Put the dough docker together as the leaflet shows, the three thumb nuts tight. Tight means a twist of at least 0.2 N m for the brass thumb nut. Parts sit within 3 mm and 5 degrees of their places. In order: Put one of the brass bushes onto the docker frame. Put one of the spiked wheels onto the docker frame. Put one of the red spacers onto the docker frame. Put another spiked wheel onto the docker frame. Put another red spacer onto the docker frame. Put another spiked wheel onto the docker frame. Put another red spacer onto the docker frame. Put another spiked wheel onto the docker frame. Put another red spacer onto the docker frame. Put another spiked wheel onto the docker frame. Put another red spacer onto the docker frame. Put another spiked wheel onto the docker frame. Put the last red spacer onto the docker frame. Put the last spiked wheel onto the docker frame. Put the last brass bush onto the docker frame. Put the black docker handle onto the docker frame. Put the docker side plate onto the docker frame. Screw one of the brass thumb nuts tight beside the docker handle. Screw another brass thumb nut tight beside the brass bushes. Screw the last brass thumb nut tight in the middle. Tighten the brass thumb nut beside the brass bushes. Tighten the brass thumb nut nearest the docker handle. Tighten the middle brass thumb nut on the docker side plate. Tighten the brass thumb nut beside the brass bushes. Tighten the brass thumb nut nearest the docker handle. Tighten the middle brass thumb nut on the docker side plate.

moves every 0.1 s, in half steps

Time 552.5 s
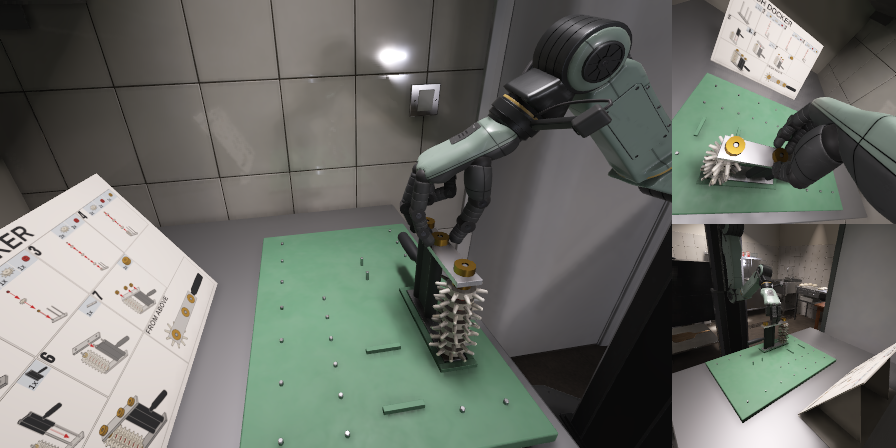C527 R539556355500600500402500522022t517536648i533575650m508578650r487551568e641542372

Rt502497500i499503500m500502500r500499506
Rm500499500r500499506
Rt501500500r500499505
Rr500499504
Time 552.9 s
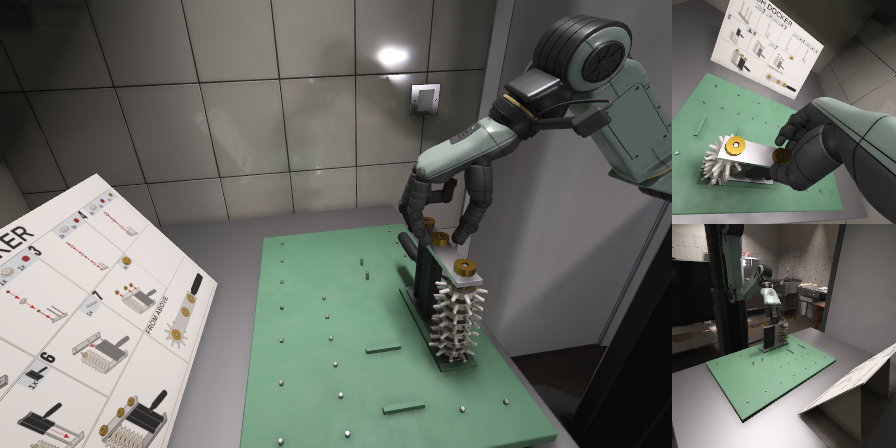C527 R539556355500600500402500522029t519532648i531580650m508580650r487549577e641542372

Rr500499503
hold
Ri499500500
R498500500500498500500
R498498502500494500500
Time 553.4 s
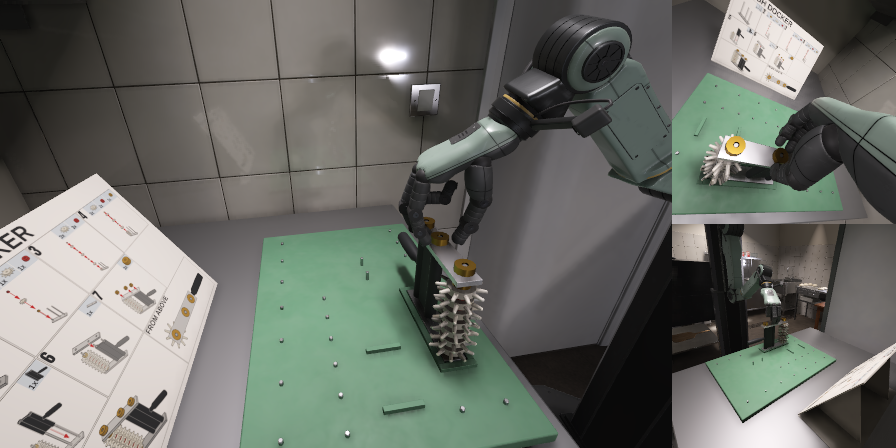C527 R539556355500600500402500521029t519532648i531580650m508580650r487548580e641542372

R498498502500482500500
R500500502500470500500
R500500500500456500500
R500500500500444500500
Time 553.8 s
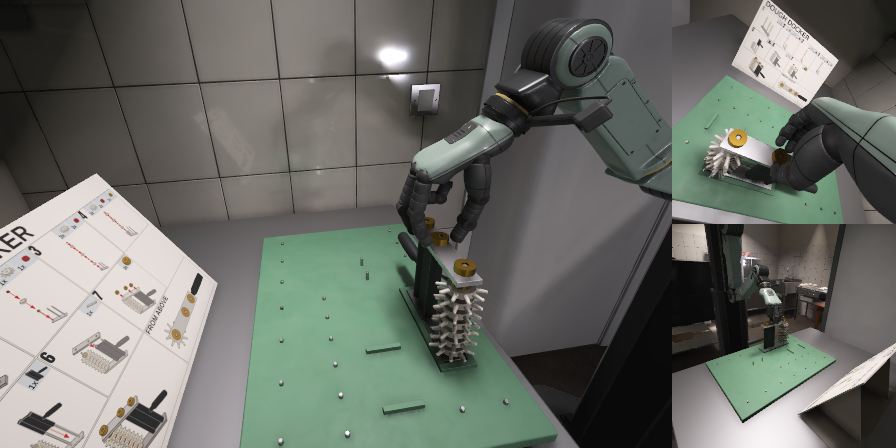C527 R538556355500600500400500499029t519532648i530580650m508580650r487548580e641542372

R500500500500440500500
R500500500500442500500
R500500502500452500500
R500500502500466500500
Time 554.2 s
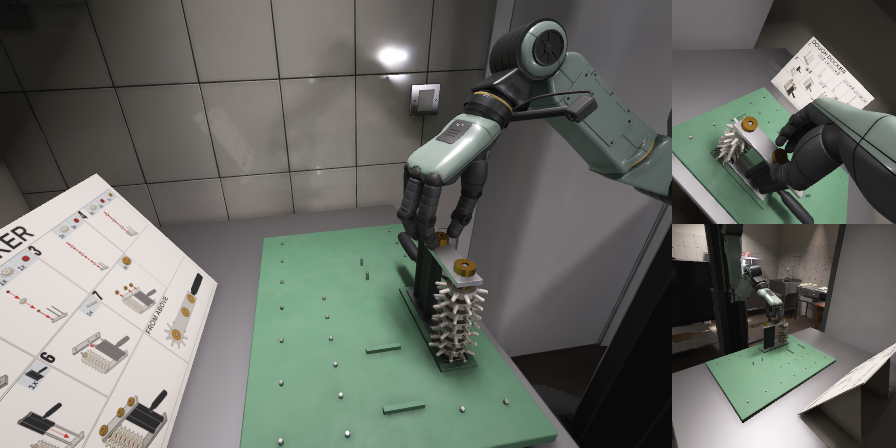C527 R538556355500600500409500458029t519532648i530580650m508580650r487548580e638542372

R500500500500482500500
hold
hold
Rt500501500i500498500m500498500
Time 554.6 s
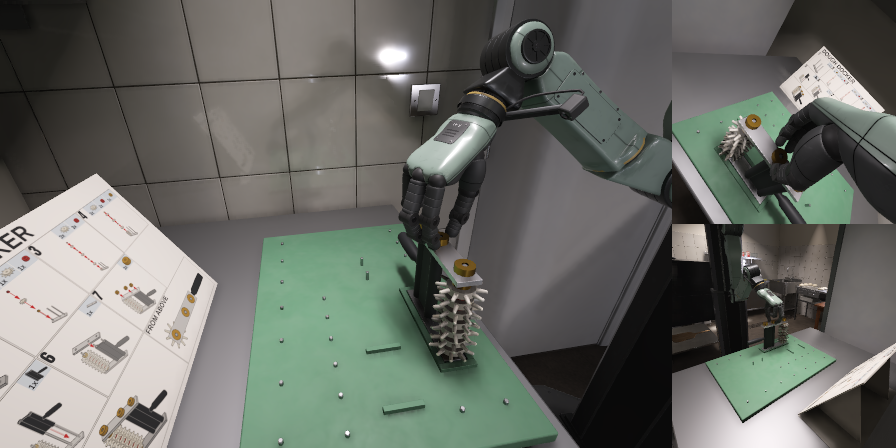C527 R538555355500600500413500451028t519532648i530580650m508580650r487548580e636542372

Rt500504500i500495500m500495500
R500500500500502498500i500495500m500495500
Rt500504500i500495500m500495500
R502500500500502500500t500503500m500495500
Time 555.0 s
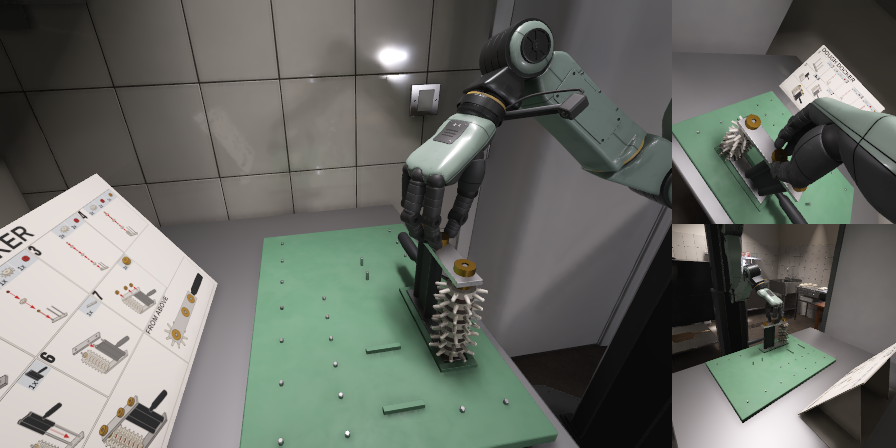C527 R538555355500600500412500452020t519535649i531575650m508574650r487548580e636542372

R502500500500504500500t500499500i500500499m500495500
R502500500500506500500t501506499i500495499m500497499
R500500500500508500500t502520494i499489497m500492496r500500497
R500500500500512500500t503526491i498487496m500490494r500500496
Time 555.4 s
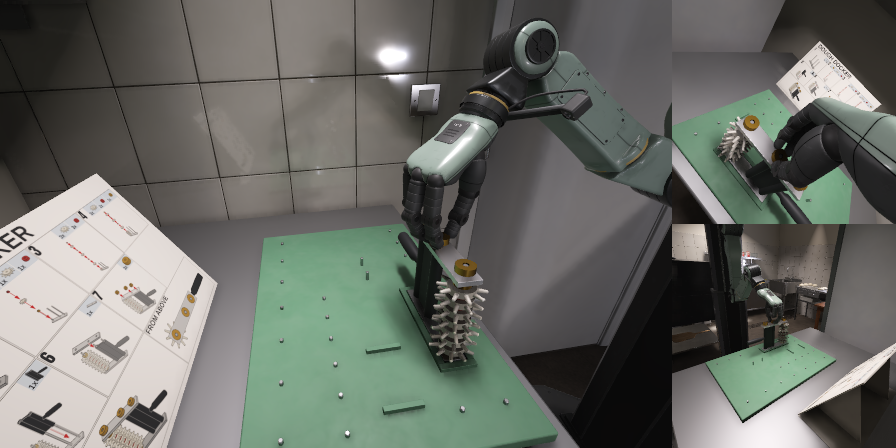C527 R538555355500600500410500457016t519537648i531573650m508573650r487548578e637542372

R500500500500516500500t503524492
R500500500500516500500t504524492i497487495m499487494r500500496
R500500500500516500500t505526491i497486495m499486494
R500500500500518500500t506529489i497484494m499485493r500500497
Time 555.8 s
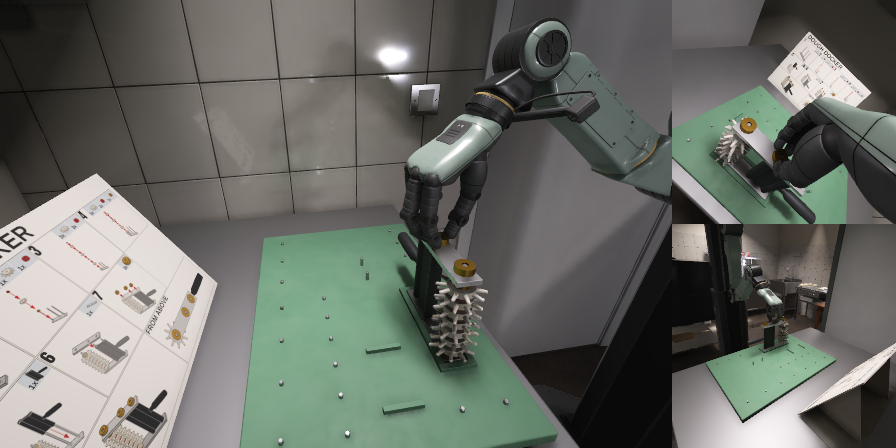C527 R538556355501600500405500468016t516538648i531573650m508573650r487548574e639542372

R500500500500518500500t508533487i497483494m499483492r500501497
R500500500500518500500t509534487i497483494m498482492r500501497
R500500500500518500500r500501497
R500500502500518500500t511534487r500501497
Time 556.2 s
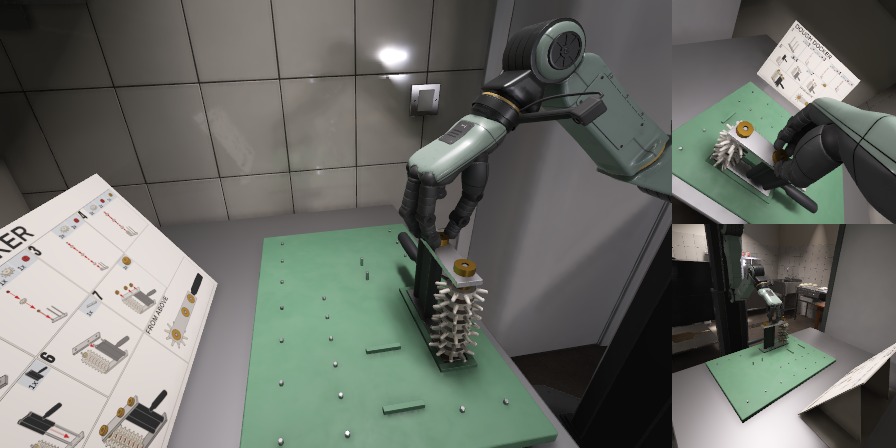C527 R538556355501600499402500479015t514538648i531572650m507573650r487550570e640542372

R500500502500520500500
R500500502502520500500
R500500502502518500500t514534486r500502499
R500500500500518500500
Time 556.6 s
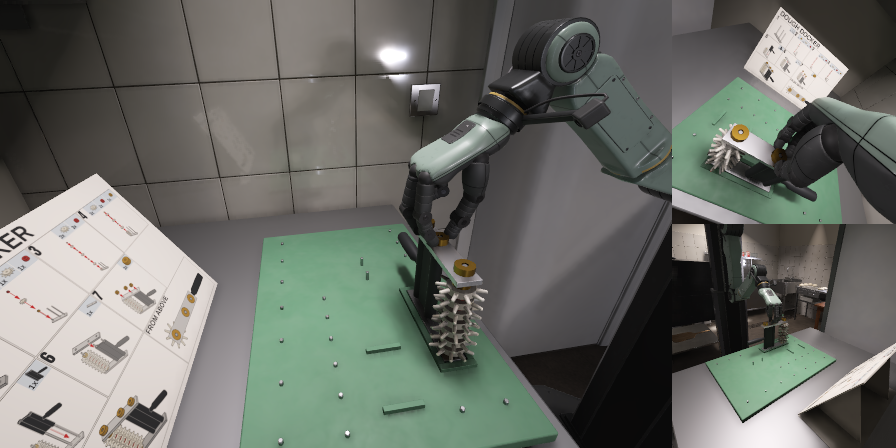C527 R538555355501600500400501493014t514539648i531572650m506571649r487551568e641542372

R500500498500518500500i497482493m500485493
R500500496500518500500
R500500496500518500500t514532487i496480492
R500500496500518500500
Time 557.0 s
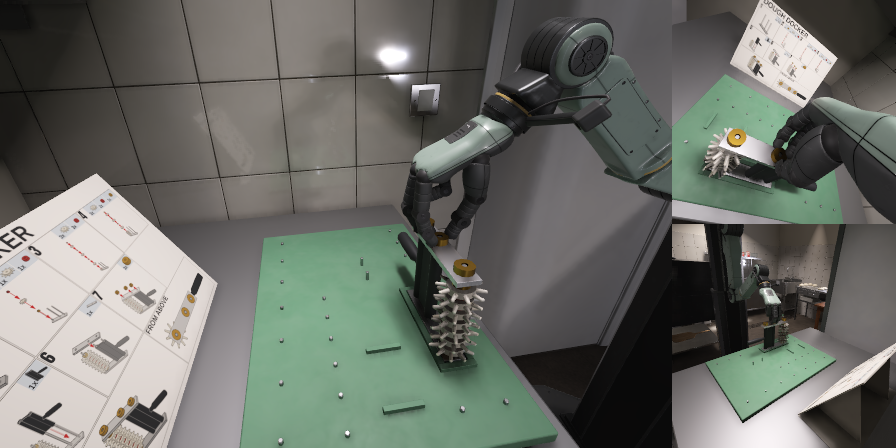C527 R539555355501600500400501508012t514540647i533572650m506570649r487552567e641542372

R500500496500518500500
R500500496500518500500t516532487m501486493
R498500498500520500500
R498500498500520500500t518532487
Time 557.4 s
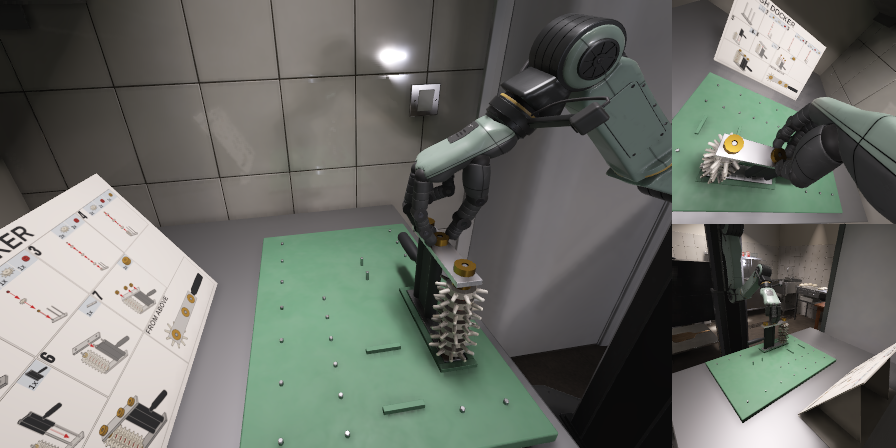C527 R539555355500600500402501521012t513540647i533572650m508570649r487552567e640542372

R500500496500518500500
R500500496500518500500
R498500496500518500500t519533486i494480492
R498500498500520500500
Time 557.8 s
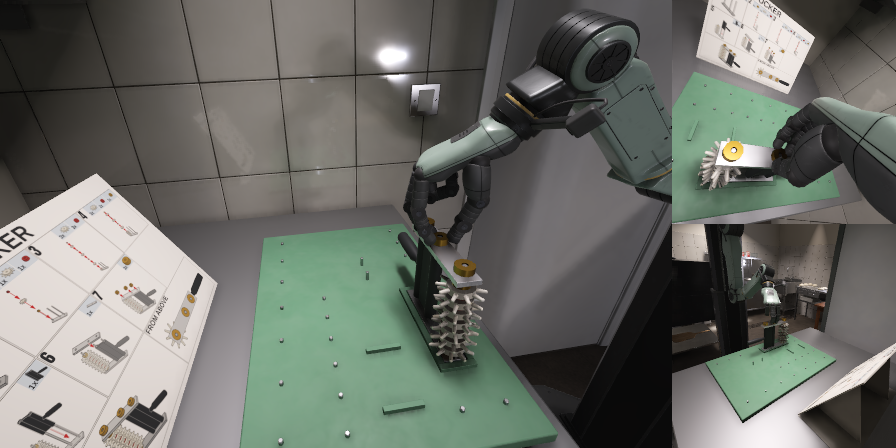C527 R539555355500600500406500533014t520539648i532572650m508572650r487552567e639542372

R498502498500520500500t512533486m499483491
R498502498500518500500
R500502500500518500500
R500502500500520500500
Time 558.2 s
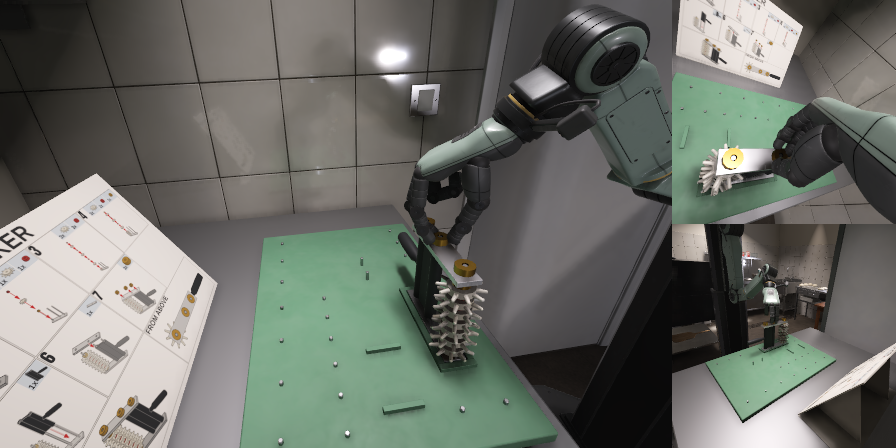C527 R539555355501600499410501544014t520539648i532572650m508573650r487552567e637542371

R498502500502520500500
R500502500502520500500
R500502500500520500500
R498502502500520500500
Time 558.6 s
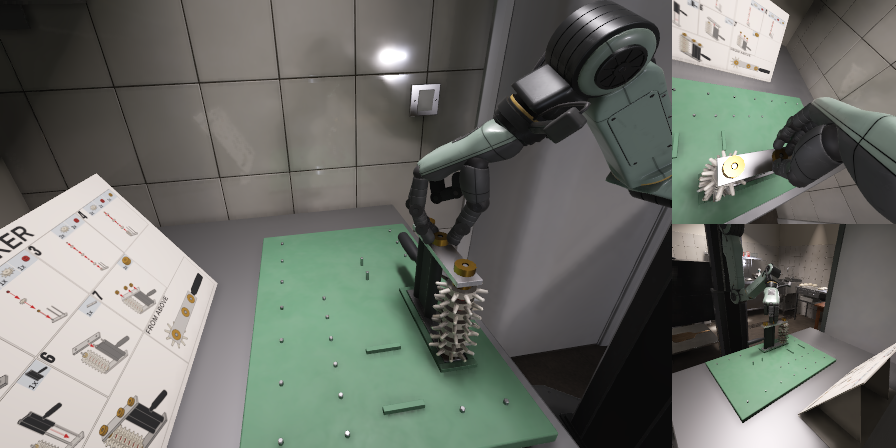C527 R539555354501600499418501557014t518539648i532572650m508574650r487552567e634542370

R498502502500520500500
R500502502500516500500
R500502502500512500500
Rt516532486m499480490
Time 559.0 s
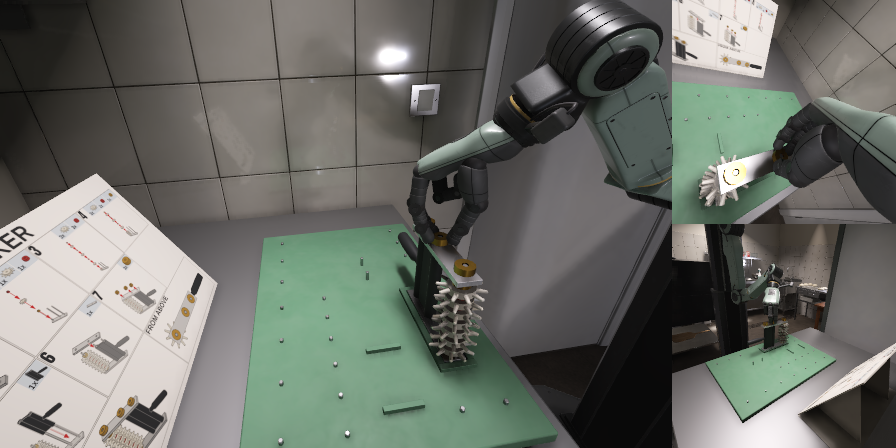C527 R539555354501600499423501564014t517539648i532571650m508574650r487552567e632542369

R500502504502506500500
hold
hold
R500500502500500500500
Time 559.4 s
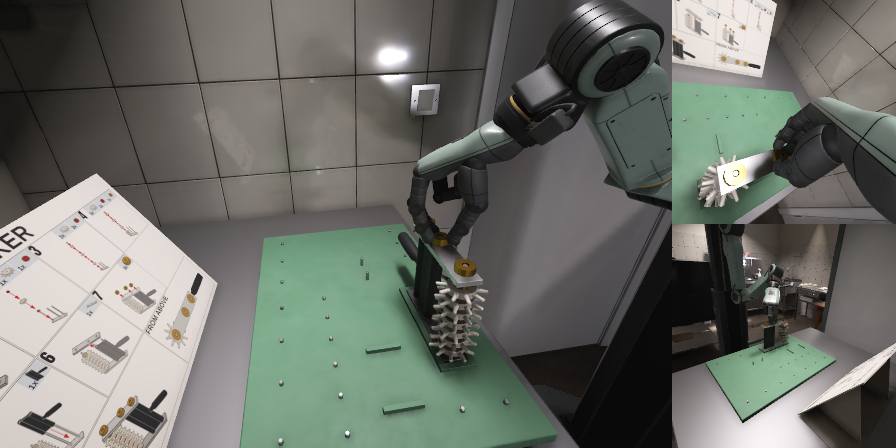C527 R539555354501600500423501564014t517539648i532571650m508574650r487552567e631542368

hold
hold
Rt517533486
R500500500500500500500
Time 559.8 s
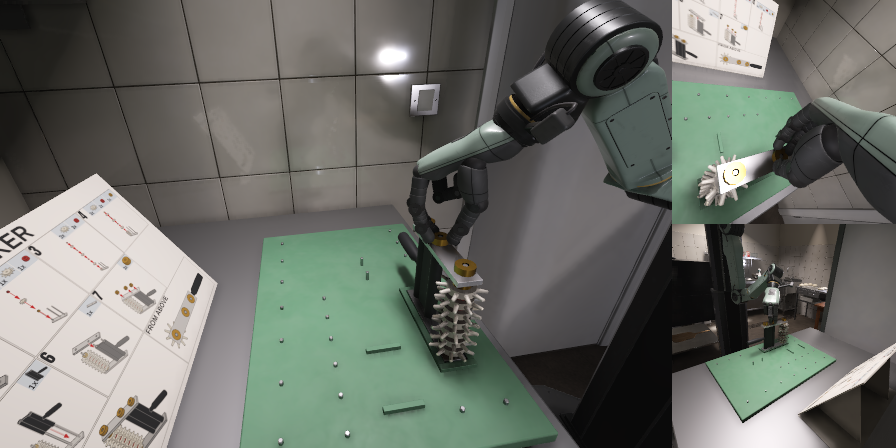C527 R539555354501600500422501563014t518539648i532571650m508574650r487552567e632542369

hold
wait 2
Rt516531487
Rt509515496i497491497m499490496
Rt499500500i500501500m500499500
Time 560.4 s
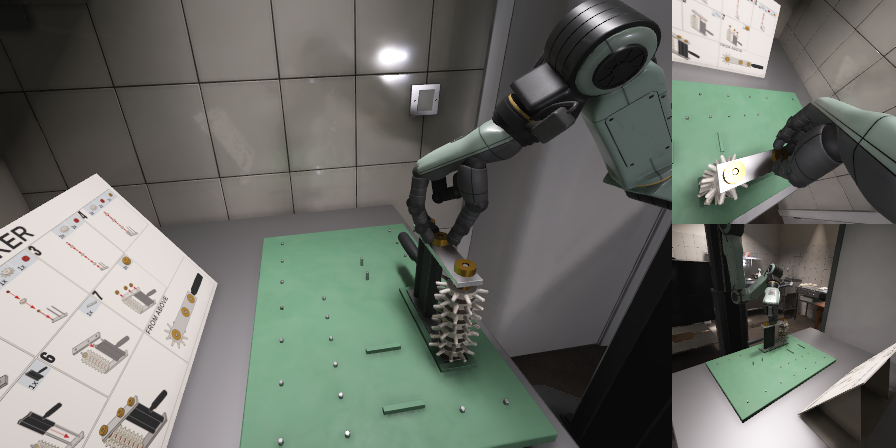C527 R539555354502600499422502562015t518538648i532571650m508574650r487552567e632542369

Rt500499500m500501500
Ri500501500
Rt502500500m500501500
Rt501499500i499500500m500501500
Rt502495499i499505499m500505499r500499501
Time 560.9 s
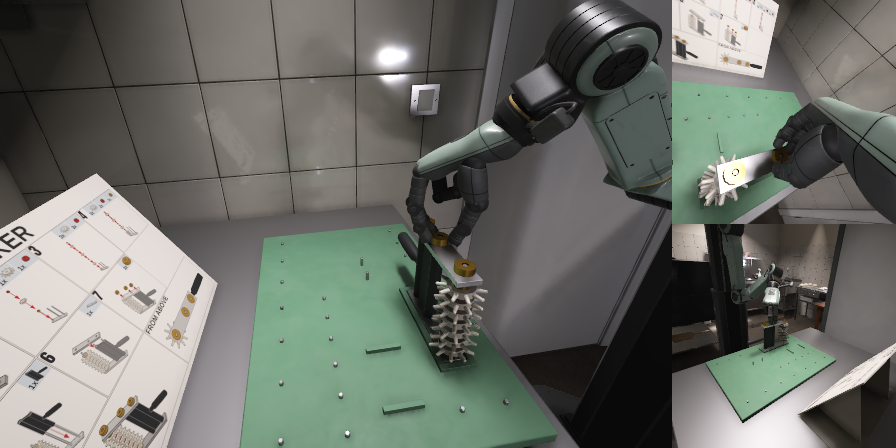C527 R539555354501600499422501563020t517536648i532574650m508576651r487552567e632542369

Rt502494500i499507499m500506499r500498506
Rt502496500i499507499m500504499r500497508
Rt501499501i499502500m501500500r500497508
Rt500501501m500498501r500499506
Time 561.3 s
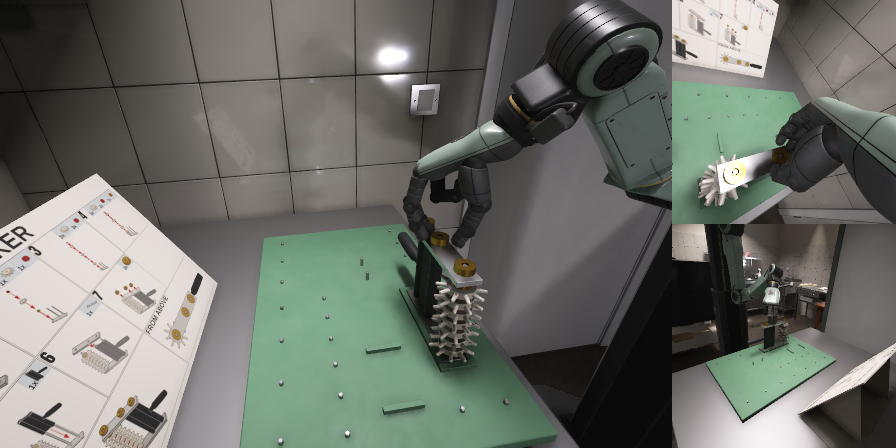C527 R539555354501600499423501563031t519531648i531581649m508582650r487549574e632542369

Rm500498500r500500504
hold
hold
R500480500500504502500t500498500i500502500m500503500
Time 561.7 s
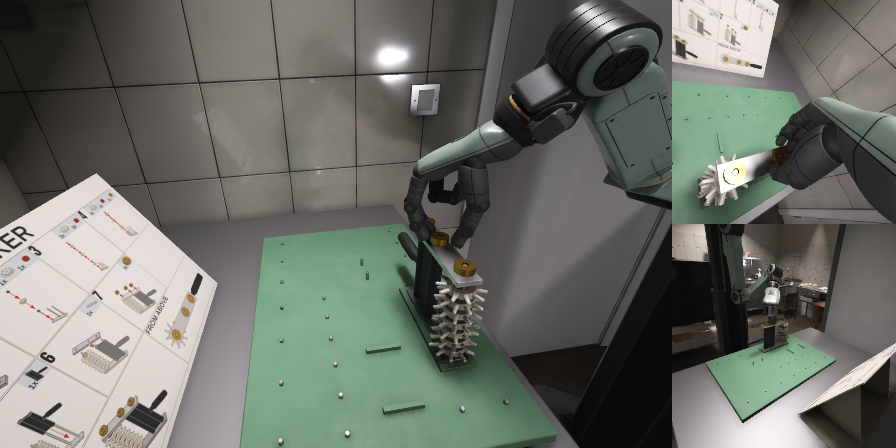C527 R539555354501600499423501563028t519532649i530580650m508579650r487549579e632542369

R500460498
R502466488500490500500
R502480480500476500500
R502490478500468500500
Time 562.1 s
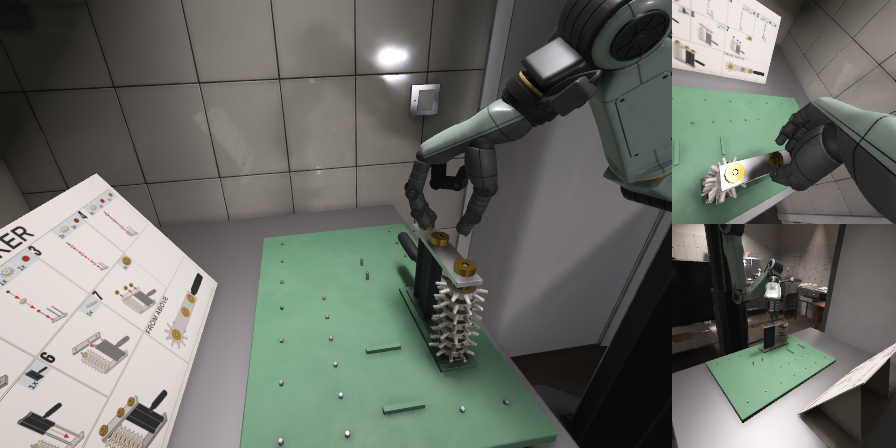C527 R539549352500600500418500558032t519530649i530582650m508582650r487549579e629542367

R504496478500464500500
R504500480500464500500
R502500482500466500500
R502500482500466500500
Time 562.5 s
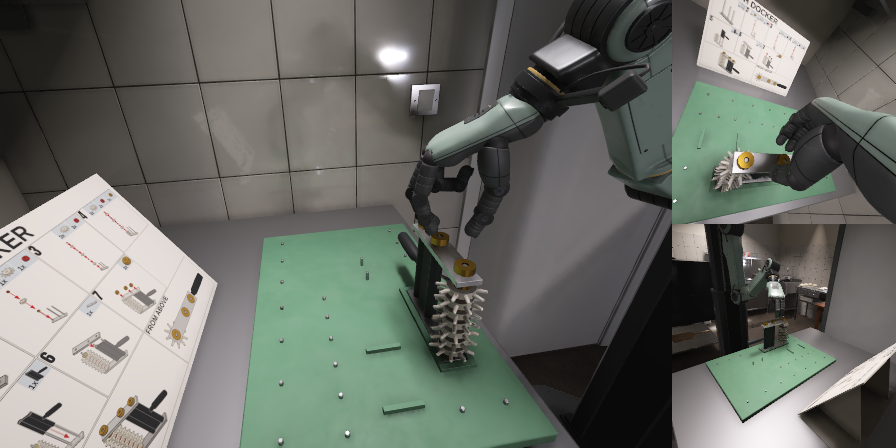C527 R539548348500600500406500534033t519530649i530582650m508582650r487549579e632542369

R502500482498464500500
R502502482498464500500
R502502484498466500500
R502502482500466500500
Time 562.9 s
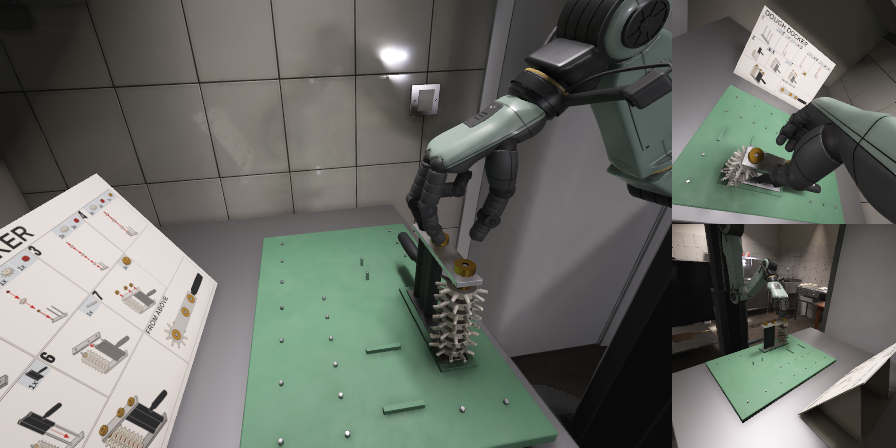C527 R540548344501600500400501507033t519530649i530582650m508582650r487549579e635542370

R502502482500464502500
R502504482498464500500
R502504482498466500500
R502506482500466500500
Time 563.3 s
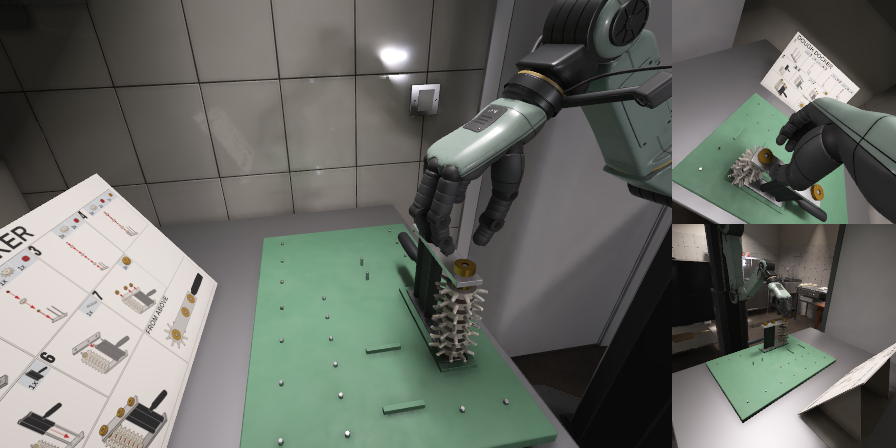C527 R540549340500600500401500483033t519530649i530582650m508582650r487549579e635542371

R502510482500466500500
R502512486498468500500
R502512490498472500500
R500510494500482500500
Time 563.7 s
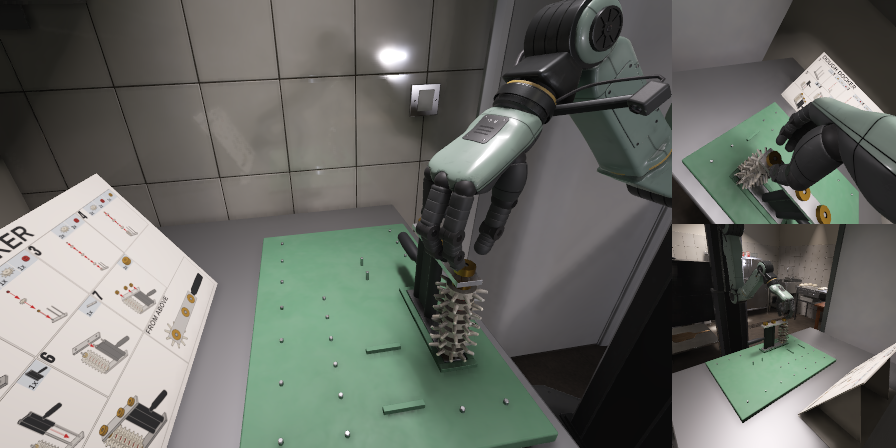C527 R541552336500600500410500457033t519530649i530582650m508582650r487549579e635542371

R500506496500490500500
hold
R500502500
hold
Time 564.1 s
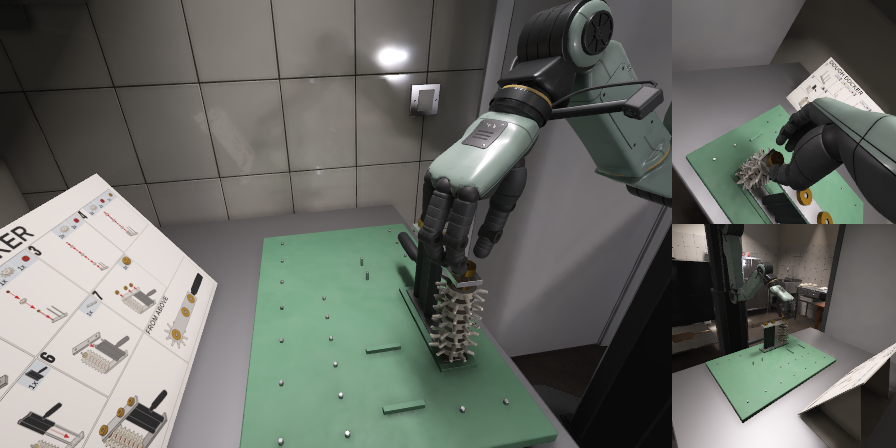C527 R541552336500600500412500453033t519530649i530582650m508582650r487549579e635542371

hold
R500504500t500502500m500498500
R502508500t500503500m500499500
R502510502t501509498i500497500m500496499r500500499
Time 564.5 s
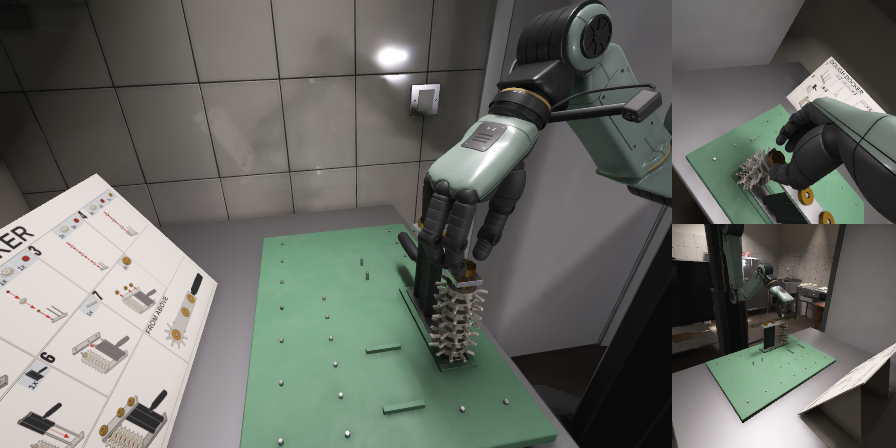C527 R541553336500600500412500453030t519532649i530582650m508581650r487549579e636542371

R502510502t500500499i500498500m500499500r500500501
R502510500t500498500
R502508500
hold
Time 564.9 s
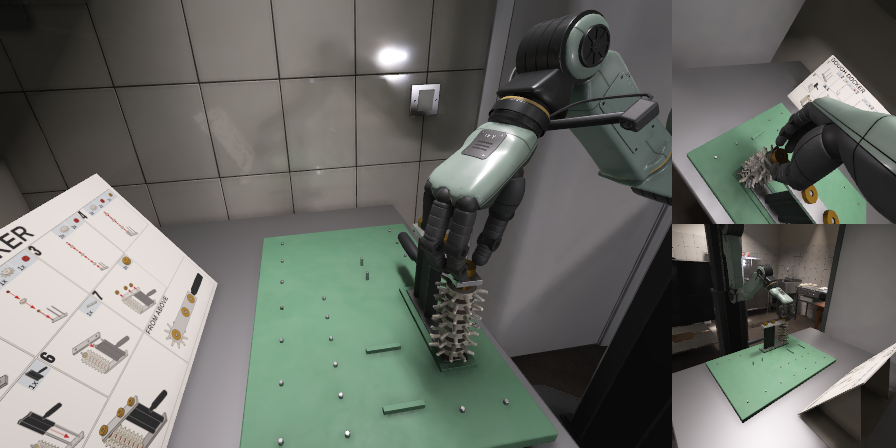C527 R541555336500600500412500453028t520533648i530580650m508580650r487549580e637542371

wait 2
Rt500502500i500498500m500497500
Rt500504500i500496500m500495500
Rm500495500
R498500500500502500500t500504500i500496500m500495500
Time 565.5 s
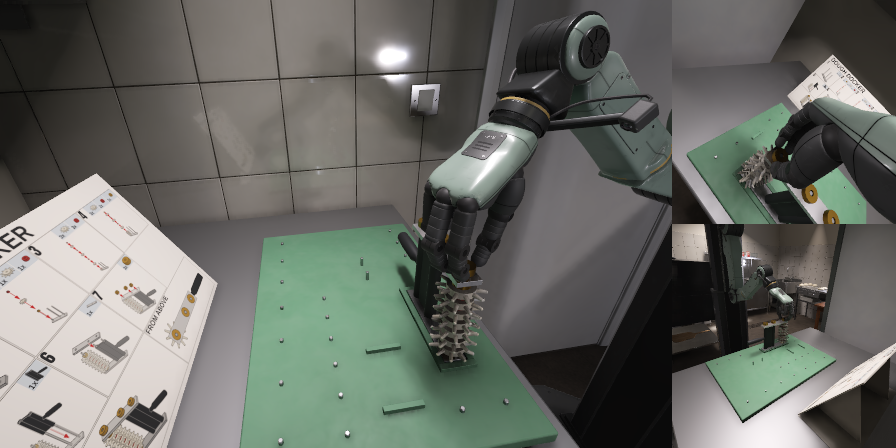C527 R541555336500600500412500453022t520535648i530577650m508576650r487549580e637542371

Rt500503500i500496500m500501500
R500500500500502500500t500499500i500496500
R500500500500506500500t500506499i500499500m500496499r500500499
R500500500500508500500t502518494i499493497m499489496r500500497
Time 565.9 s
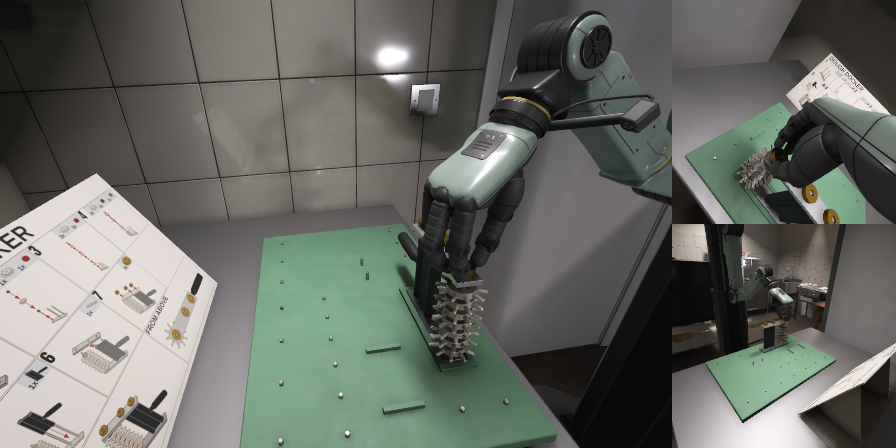C527 R541555336500600500410500455020t519536649i531575650m508576650r487549580e637542371

R500500500500512500500t502521494i499492497m499489496r500500496
R500500500500516502500t503522493i498491497m499489496
R500500500500518502500t504524492i498489497m500488495r500500497
R500500500500518500500t505527490i498488496m500486494r500500497
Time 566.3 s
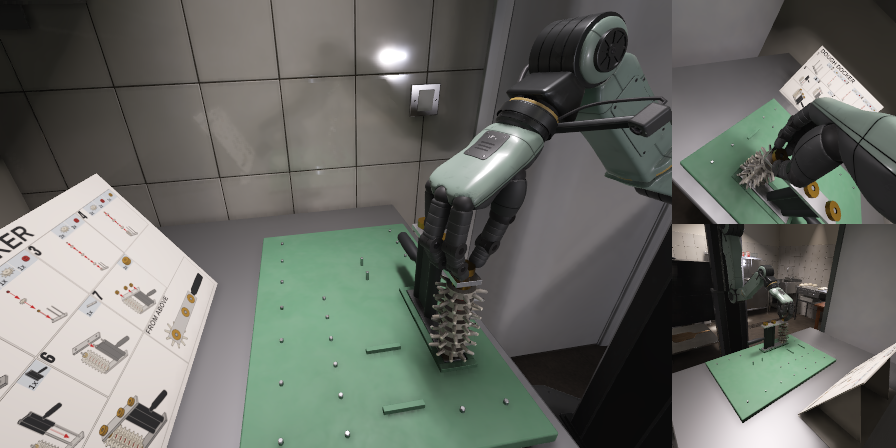C527 R541555336500600500406500465017t518538648i531574649m508574650r487549576e639542372

R500500500500518500500t506531488i498486495m499484493r500500497
R500500500500518500500t507532487i497486494m499483492r500500497
R500500500500518500500r500501497
R500500502500518500500t509532487i497486495r500501497
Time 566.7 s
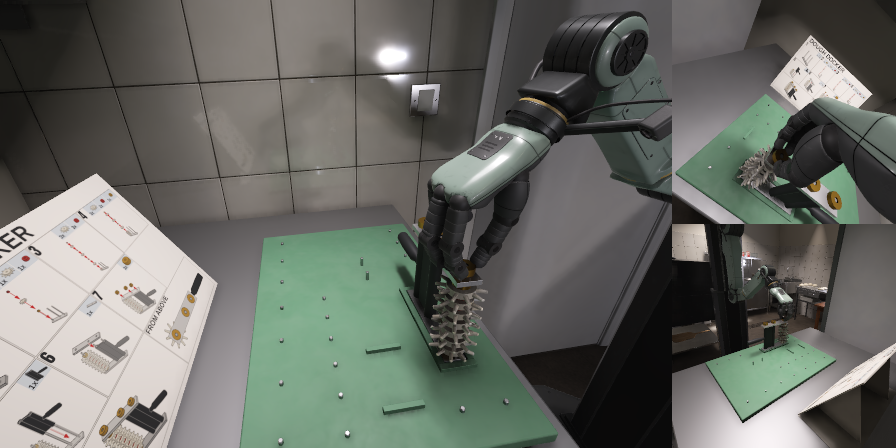C527 R541555336500600500402500478016t516538648i531573649m508575650r487549572e639542372

R500500502500514500500
R498500502500510500500t510532487r500501497
R498500502500508500500
R500500502500506500500
